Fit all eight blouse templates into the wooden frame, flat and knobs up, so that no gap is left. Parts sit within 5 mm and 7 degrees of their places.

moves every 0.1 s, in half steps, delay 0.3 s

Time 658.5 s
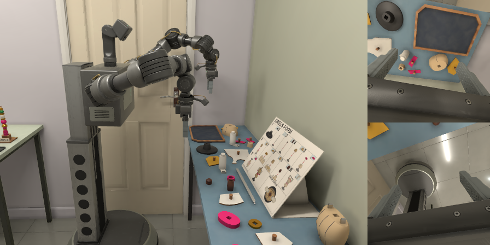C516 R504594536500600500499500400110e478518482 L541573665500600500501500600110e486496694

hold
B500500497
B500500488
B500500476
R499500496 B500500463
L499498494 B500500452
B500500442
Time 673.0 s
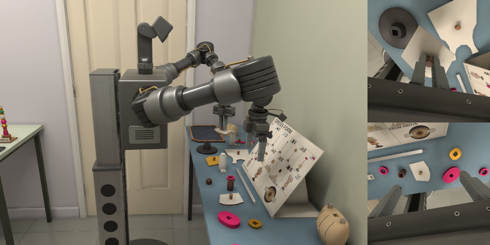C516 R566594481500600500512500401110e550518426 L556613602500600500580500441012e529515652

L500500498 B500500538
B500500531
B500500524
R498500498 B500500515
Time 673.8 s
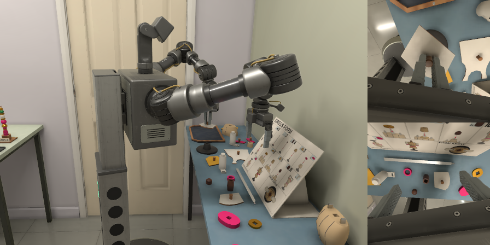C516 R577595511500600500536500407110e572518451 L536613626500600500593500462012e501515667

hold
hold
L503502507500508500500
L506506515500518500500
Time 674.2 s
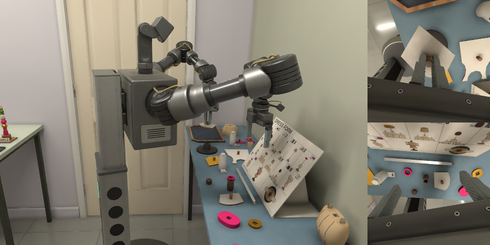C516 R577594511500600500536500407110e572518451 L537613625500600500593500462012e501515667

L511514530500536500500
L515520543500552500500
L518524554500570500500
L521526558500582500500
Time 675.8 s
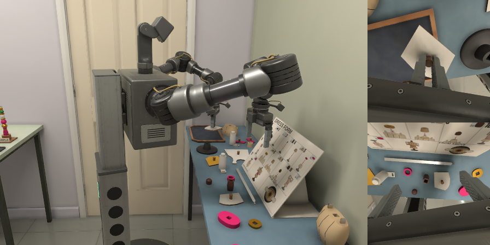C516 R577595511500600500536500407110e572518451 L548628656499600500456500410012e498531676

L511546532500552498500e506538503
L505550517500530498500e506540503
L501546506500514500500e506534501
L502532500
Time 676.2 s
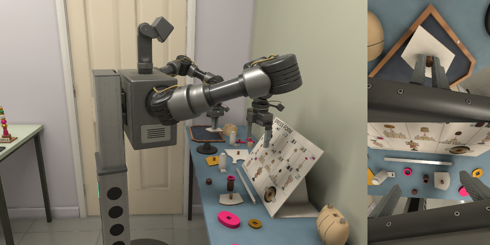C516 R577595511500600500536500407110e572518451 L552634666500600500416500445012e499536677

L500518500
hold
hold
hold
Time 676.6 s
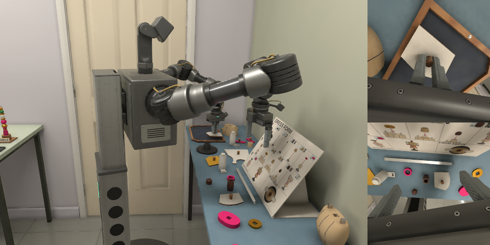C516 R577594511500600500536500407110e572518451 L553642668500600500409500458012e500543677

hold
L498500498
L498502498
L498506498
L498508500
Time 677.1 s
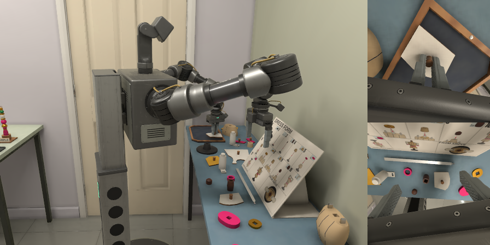C516 R577594511500600500536500407110e572518451 L553643668500600500409500457012e500544677

L498510500
L500510500
L500510500
L500508500
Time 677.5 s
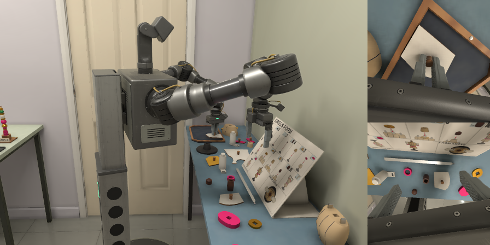C516 R577594511500600500536500407110e572518451 L552645667500600500409500457012e500544677

hold
hold
L500500500500500500518
hold
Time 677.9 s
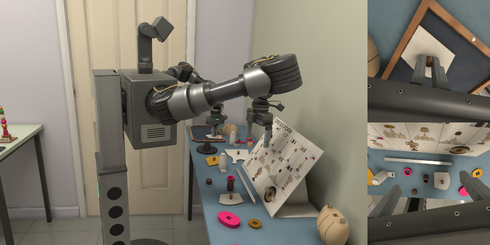C516 R577594511500600500536500407110e572518451 L552646668500600500410500457012e501545677

hold
hold
hold
hold
hold
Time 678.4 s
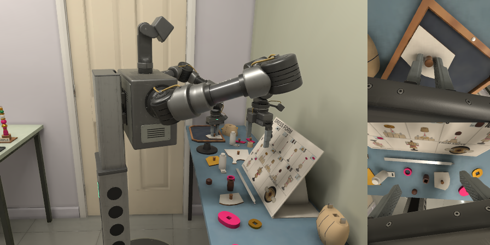C516 R577594511500600500536500407110e572518451 L552646668500600500410500457029e500546677

hold
L500490500500500500506
L500476498
L499456494
L496446485
L493448458500498500500
L490462427
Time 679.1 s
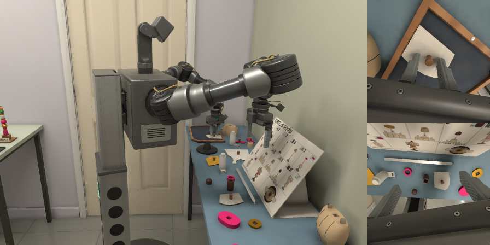C516 R577594511500600500536500407110e572518451 L553645668500600500409500457036e500545677

L491476395500498500500
L493482379500498500500
L503488369500496500500
L516494367e565494440
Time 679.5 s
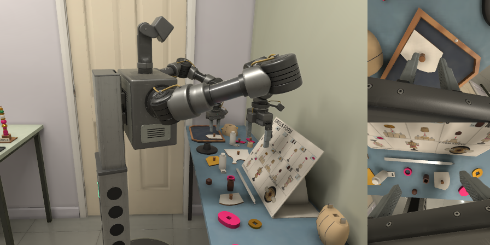C516 R577594511500600500536500407110e572518451 L552636663500600500410500457036e499539677

L535498372500496500500
L552500379
L569504390500496500500
L581508398
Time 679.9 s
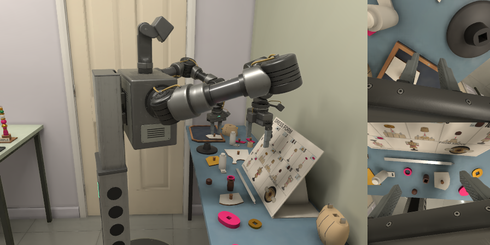C516 R577594511500600500536500407110e572518451 L551633637500600500411500455036e508538670

L585514411
L585516425498498500500
L570524443
L555526458
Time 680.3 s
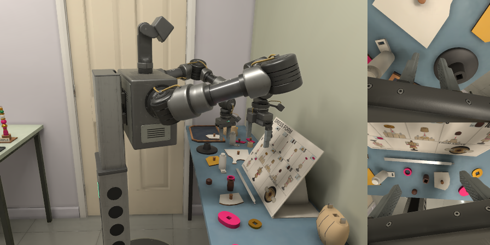C516 R577594511500600500536500407110e572518451 L563634616500600501412500453036e522539652

L534528475
L518522489500498498500
hold
hold
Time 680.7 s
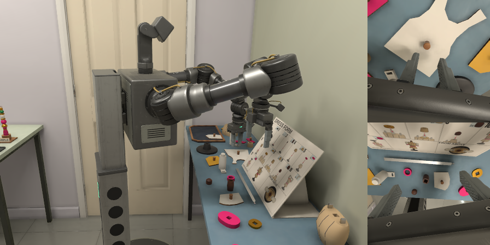C516 R577594511500600500536500407110e572518451 L576637604499600500412499452036e531544635

L500500502
hold
hold
L500508500500500500494
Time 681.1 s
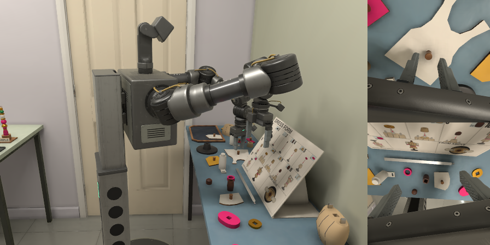C516 R577594511500600500536500407110e572518451 L579641602500600500413500451036e532546632

L500518500500500500491
L498528500
L500530502500500500497
L498528500
L500522500
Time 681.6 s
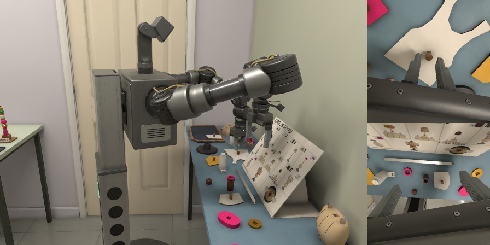C516 R577594511500600500536500407110e572518451 L579642602500600500413500451027e532547632

L500512500
hold
hold
L498500500500500500476
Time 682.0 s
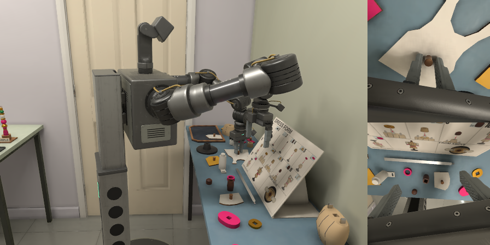C516 R577594511500600500536500407110e572518451 L579647602500600500413500451024e533551631

hold
hold
hold
hold
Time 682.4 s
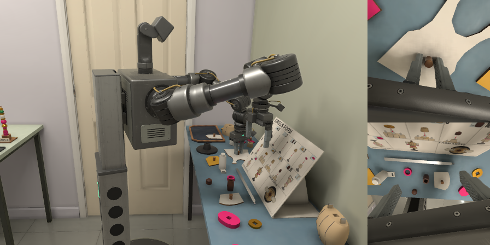C516 R577594511500600500536500407110e572518451 L579648602500600500413500451024e533552631

hold
L500488500
L500472502
L500442502500498500500
L497418506500492500500
L488396522500478500500
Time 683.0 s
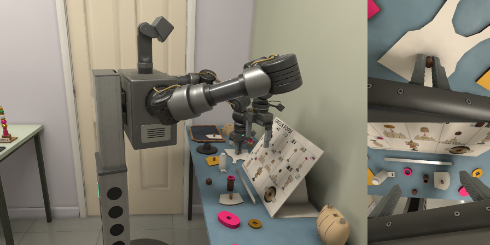C516 R577594511500600500536500407110e572518451 L579648602500600500413500451013e533551631

L474392546500464500500e470416550
L460404574500454500500e456418570
L448426593500450500500e443434586
L440450608500446502500e437448591
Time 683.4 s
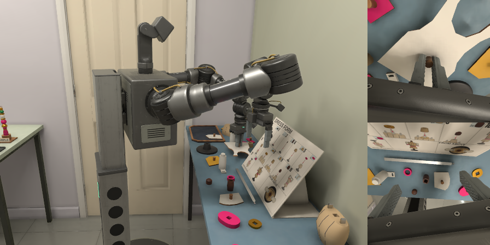C516 R577594511500600500536500407110e572518451 L579637602500600500414500449013e531542635

L439466612500444502500e430462592
L437478613500442502500e429478590
L437486613500440500500e425494589
L437492613500440500500
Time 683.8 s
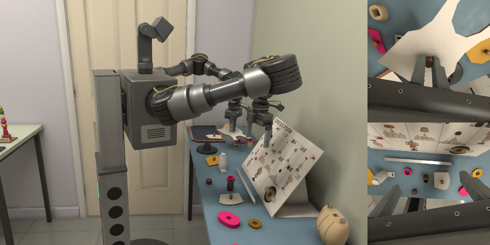C516 R577594511500600500536500407110e572518451 L571620616501600500433501426013e521529650

L437498615500440500500
L437502615500440500500
L439506614500442500500
L437514613500442500500
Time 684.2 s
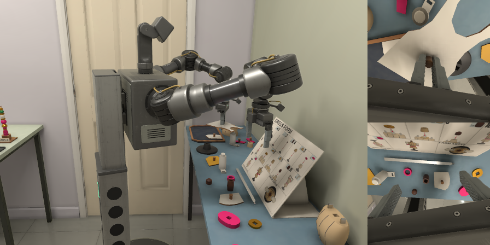C516 R577595511500600500536500407110e572518451 L560617638500600500465500406013e507527667

L439522614502444500500
L439536612502446500500e430526545
L443550604500448502500
L454570586500454500500
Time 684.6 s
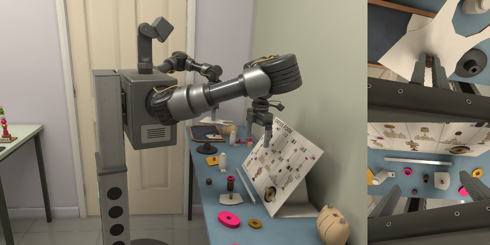C516 R577594511500600500536500407110e572518451 L547618662500600500508499400013e492530680

L465584563500460500500
L482586536502474500500
L492576515502484500500
L500554502
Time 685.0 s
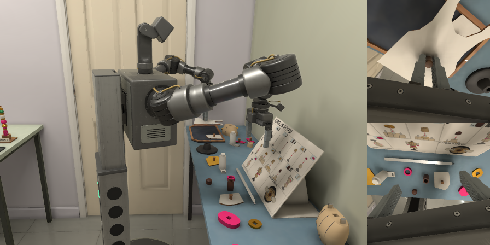C516 R577594511500600500536500407110e572518451 L536627682500600499542500409013e480537688

L500532498
L500514498
hold
L500500500
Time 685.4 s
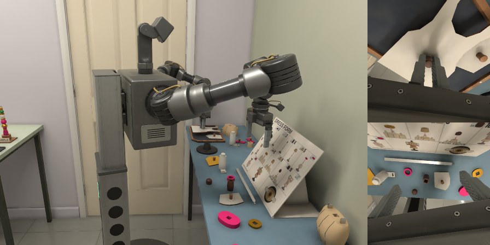C516 R577594511500600500536500407110e572518451 L534642687499600500553501415013e480545690

hold
hold
L500500498
L500502498500498500500
L500504498
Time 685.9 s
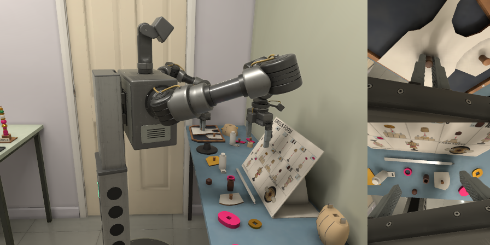C516 R577594511500600500536500407110e572518451 L534644687500600500553500415013e480547690

L500506498
L498510498
L498510500
L498508500
L500506500
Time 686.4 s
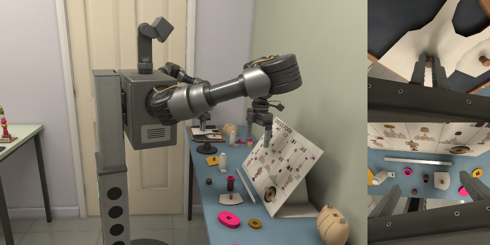C516 R577594511500600500536500407110e572518451 L534645686500600500554500416013e480547689

hold
hold
hold
L500500500500500500517
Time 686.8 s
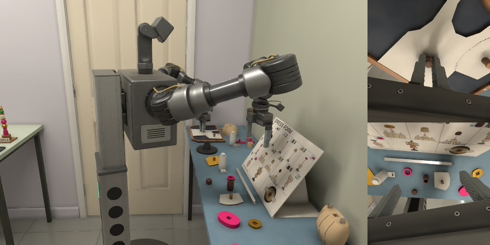C516 R577594511500600500536500407110e572518451 L534646686500600500554500416013e481548689

hold
hold
hold
hold
hold
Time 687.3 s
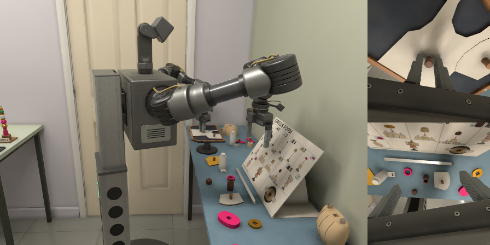C516 R577594511500600500536500407110e572518451 L534647686500600500554500416022e481548689

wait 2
L500488500500500500506
L500474498
L501452492500496500500
L502442478500492500500
L505444446500480500500
L506458412500470500500
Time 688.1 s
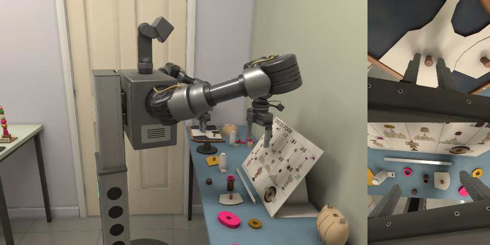C516 R577594511500600500536500407110e572518451 L534645686500600500554500416036e480547690

L511472382500460500500e533482483
L513482370500454500500e551474472
L514488366500448500500e562480466
L514492364498446500500e570492459
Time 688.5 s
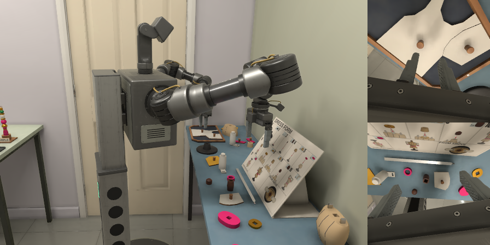C516 R577594511500600500536500407110e572518451 L535635677500600500563500422036e480543689

L512496366498444502500e574494453
L511498368498442502500e580484442
L513498368498442500500e581486436
L514500366500442500500e582498432
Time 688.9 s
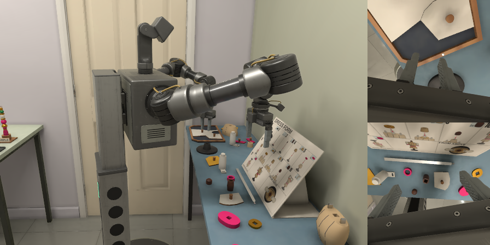C516 R577594511500600500536500407110e572518451 L537632656500600501582500442036e491539683

L512502366500442500500e584508422
L511504368500442500500e580508418
L512506366498444500500e579496403
L513510368498446500500e574492396
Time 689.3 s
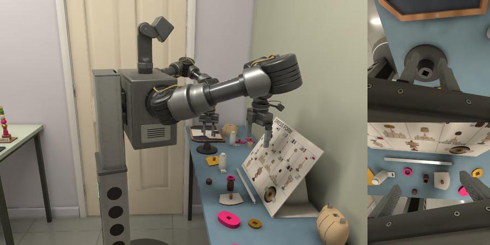C516 R577594511500600500536500407110e572518451 L539632628500600500598500480036e506538672

L513514372500450500500e568500394
L511520382500456500500e559520398
L508526402500464500500e546530414
L506530426498472500500
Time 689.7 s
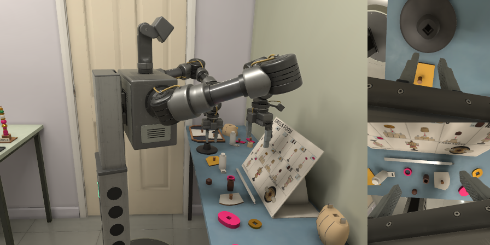C516 R577594511500600500536500407110e572518451 L541633606500600500599500512036e521538654

L503530456498482500500
L502524478498490500500
L501514492
hold
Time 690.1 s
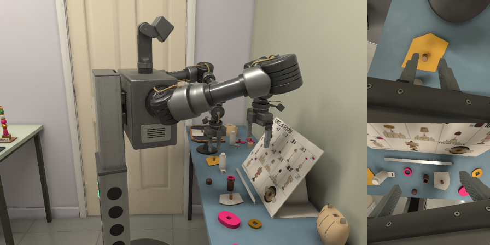C516 R577594511500600500536500407110e572518451 L543638583500600500592500540036e530542636

hold
hold
L500506502500500500494
L500516502500500500491
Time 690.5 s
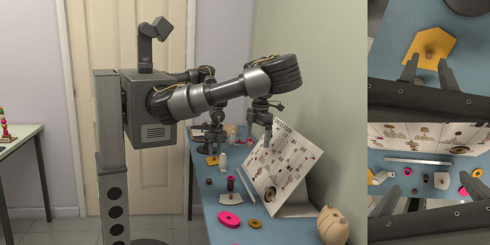C516 R577594511500600500536500407110e572518451 L543641580500600500590500544036e532545634

L500526500
L500530500500500500497
L500526500
L500522500
hold
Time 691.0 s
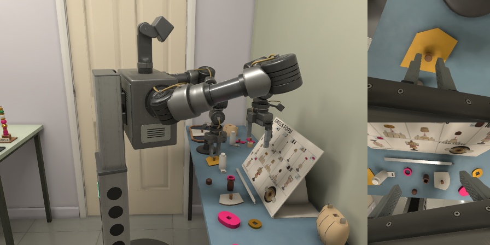C516 R577594511500600500536500407110e572518451 L543643581500600499590500544027e532547634

hold
hold
L498500500500500500476
hold
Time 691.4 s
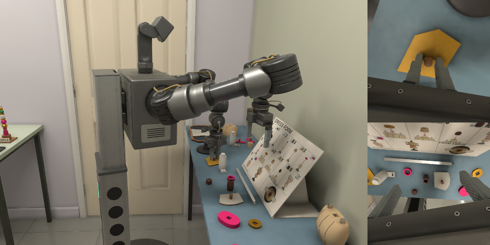C516 R577594511500600500536500407110e572518451 L544648580500600500590500544024e532551633

hold
hold
hold
hold
hold
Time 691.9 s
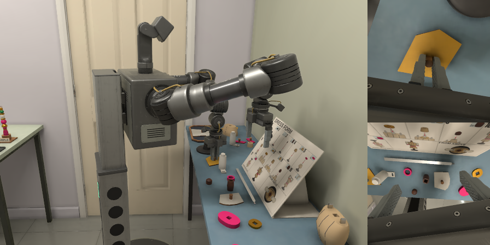C516 R577594511500600500536500407110e572518451 L543648580500600500590500544013e532551633

hold
L500488500
L500472500
L499446504500496500500
L498428512500490500500
L493430541500476500500e477442543
L490442575500462500500
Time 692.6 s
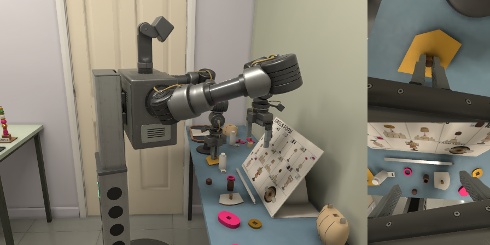C516 R577594511500600500536500407110e572518451 L543646580500600499590500544012e532549634

L485460607500448500500e449454589
L482474623500438500500e440458596
L479486628500432500500e431468600
L479492626500430500500e425488599
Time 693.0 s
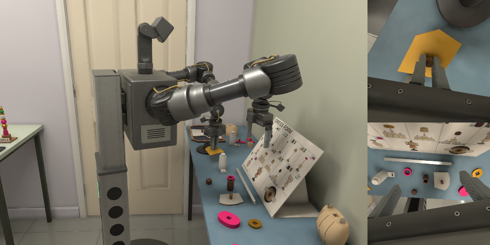C516 R577595511500600500536500407110e572518451 L542634587500600500583500556012e528540641

L480494624500430500500e422502593
L479498626500428502500e419506586
L479502626500428500500e416506582
L481504627500428500500
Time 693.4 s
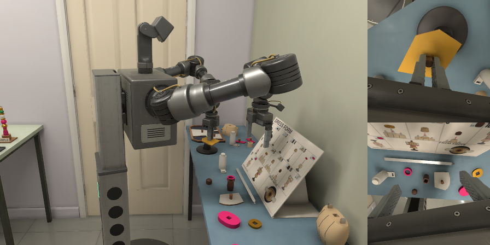C516 R577594511500600500536500407110e572518451 L540630607501600499558500582012e516534660

L481506629502430500500
L482512625502436500500
L483520615502444500500
L484528597500454500500
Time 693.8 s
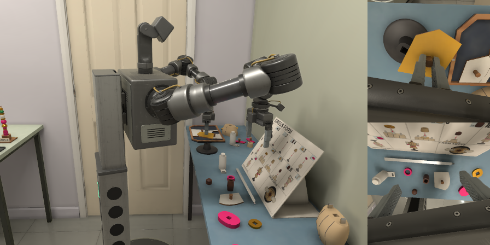C516 R577594511500600500536500407110e572518451 L536630631500600499514501599012e500535676

L490544563500470500500
L495554534500482500500
L498550510
L500534502
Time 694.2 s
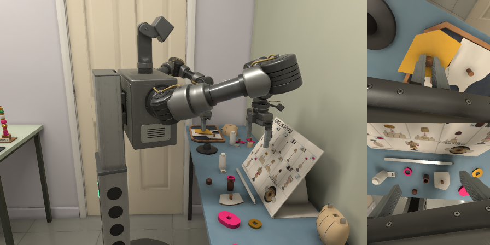C516 R577594511500600500536500407110e572518451 L533633656500600500471500596012e486539686

L500516498
hold
L500500500
hold
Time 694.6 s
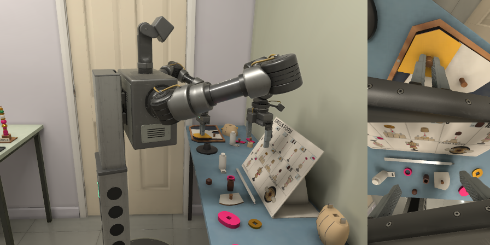C516 R577594511500600500536500407110e572518451 L532643660500600500463500593012e485546687

hold
L500502500
L498504500
L498506502
L498506500
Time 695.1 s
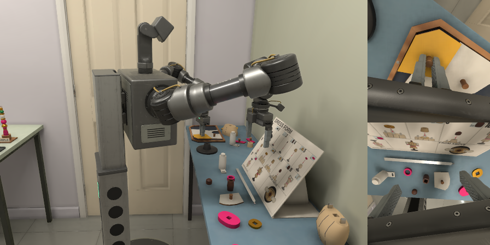C516 R577594511500600500536500407110e572518451 L532643660500600500463500593012e485546687

L500508500
L500510500
L500508500
L500506500
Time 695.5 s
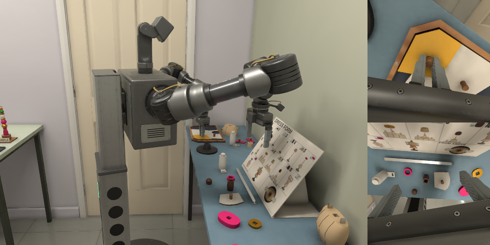C516 R577594511500600500536500407110e572518451 L532645660500600500463500593012e485547687

hold
L500502500
hold
hold
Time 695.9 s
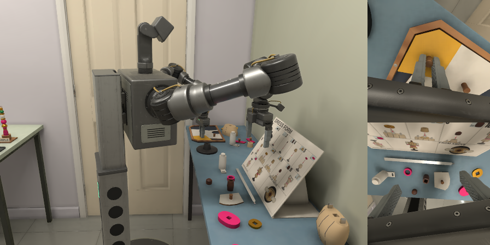C516 R577594511500600500536500407110e572518451 L532646660500600500463500593012e485548687

L500500500500500500518
hold
hold
hold
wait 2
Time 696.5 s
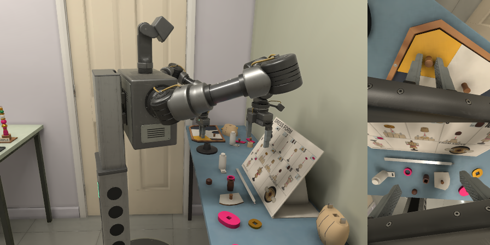C516 R577594511500600500536500407110e572518451 L532646660500600500463500593030e485548687

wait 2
L498488500500500500505
L500474498
L503458496503502496500
L508448489503506492500
L515446470506518487500
L527448448507528483500
